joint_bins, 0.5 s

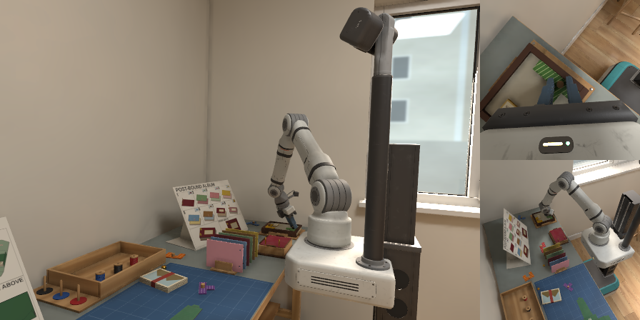R joints 54 45 108 -56 37 -49, 284 -492 856, -35 -35 -87, -69 72 -1, 22. Torso joints 534. Camera -40 1089 1277, 37 -93 -6, -93 -37 3

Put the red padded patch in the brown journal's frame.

125 117 132 135 132 119 51 128
